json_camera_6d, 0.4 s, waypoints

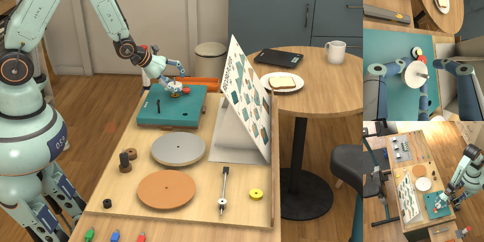R -19 -150 1672, 70 44 56, 61 4 -79, 54, tips 0 -37 147, 25 14 145, -34 20 146. Base. Camera 869, -5 -85 -53
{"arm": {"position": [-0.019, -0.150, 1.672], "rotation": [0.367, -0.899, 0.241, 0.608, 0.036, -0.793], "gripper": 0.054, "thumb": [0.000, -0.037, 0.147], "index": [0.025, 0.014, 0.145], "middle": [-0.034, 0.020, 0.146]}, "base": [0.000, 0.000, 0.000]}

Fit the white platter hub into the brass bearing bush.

{"arm": {"position": [-0.018, -0.138, 1.680], "rotation": [0.364, -0.899, 0.244, 0.606, 0.030, -0.795], "gripper": 0.040, "thumb": [0.000, -0.032, 0.146], "index": [0.028, 0.016, 0.146], "middle": [-0.030, 0.014, 0.145]}, "base": [0.000, 0.000, 0.000]}
